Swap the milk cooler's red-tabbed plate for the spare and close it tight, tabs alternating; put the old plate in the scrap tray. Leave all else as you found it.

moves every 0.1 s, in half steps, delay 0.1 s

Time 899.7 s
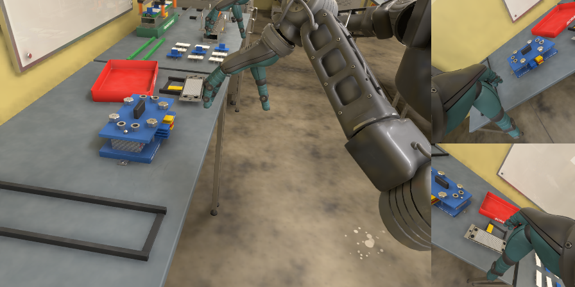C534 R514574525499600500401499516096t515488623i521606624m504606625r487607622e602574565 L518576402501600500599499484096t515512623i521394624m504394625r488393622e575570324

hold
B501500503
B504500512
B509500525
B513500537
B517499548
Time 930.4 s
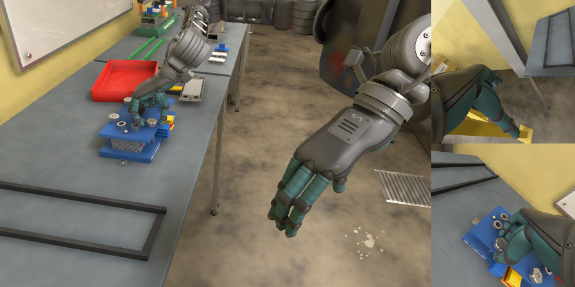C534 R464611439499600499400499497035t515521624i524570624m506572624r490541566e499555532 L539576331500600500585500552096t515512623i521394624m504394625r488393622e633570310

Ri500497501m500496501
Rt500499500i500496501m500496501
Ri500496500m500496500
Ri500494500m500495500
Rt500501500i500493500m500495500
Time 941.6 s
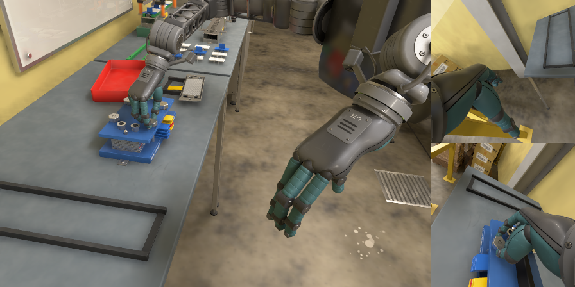C534 R463611439499600499449499414012t513529623i528563627m503549621r490543556e508553545 L538576331500600500585500553096t515512623i521394624m504394625r488393622e633570310

Rt508532487i492475490m503493496
Rt503513497i496490498m501497499
Rt501498500i498501500m499501500
Rt501495500i497504500m498502500
Rt502494500i498505499m498504499
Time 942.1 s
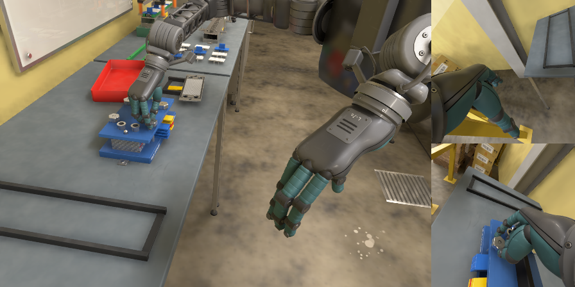C534 R463611439499600499449499414012t510529623i530563627m503550622r490543556e508553545 L538576331500600500585500552096t515512623i521394624m504394625r488393622e633570310

Rt503485500i499515498m497521501r500498504
Rt503488501i496517498m501526502r500497506
Rt503495501i496517499m505527502r500497507
Ri496512499m507527503r500499506
R503508490t501502501i495505500m507527503
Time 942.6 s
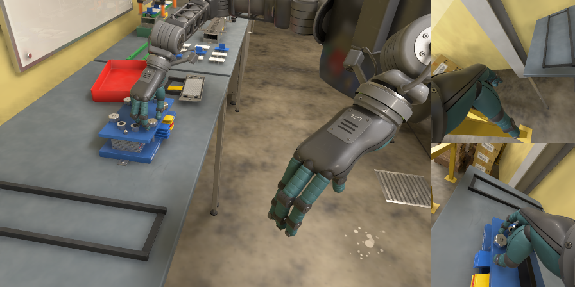C534 R464611441500600500449500414039t514517623i525578624m502564621r490540561e509553546 L539577332501600500585499552096t515512623i521394624m504394625r488393622e633570310

Ri497499500m509528503r500500503
R506502483i500494501m509529503
R506494481t499506500i502497501m503513504
R504490481t500514498i501494501m499501503r500501498
R499486492502500500500t501517497i500495500m496489500r500500497
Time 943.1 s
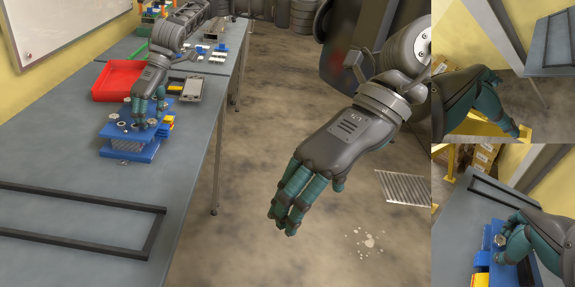C534 R465610440500600499448499414044t516519624i523579625m510577623r490540566e509553546 L539577332501600500585499553096t515512623i521394624m504394625r488393622e633570310

R498488500502528500500t501517495i500492499m497487498e496490496
R500494502502558500500t499493501i501497500m499501501r500500502e493496489
R502500496502576500500t499487502
R502502496502590500500t499482503
R500500498500598502500t500492501
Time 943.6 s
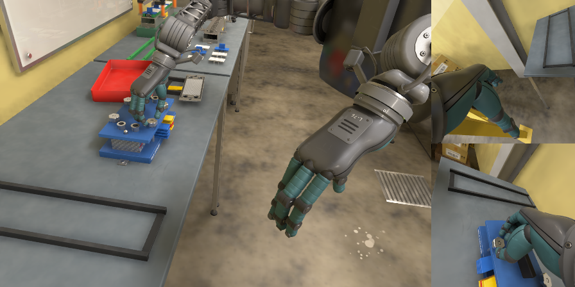C534 R465609440501600501422501437031t515526624i524573625m506571625r490540565e507552543 L539576331501600500585499553096t515512623i521394624m504394625r488393622e633570310

R498498500502604502500t500499500
R498500500502606502500t500503500e453508413
R500500498502606502500
R500502500502596502500
R502510500502560500500
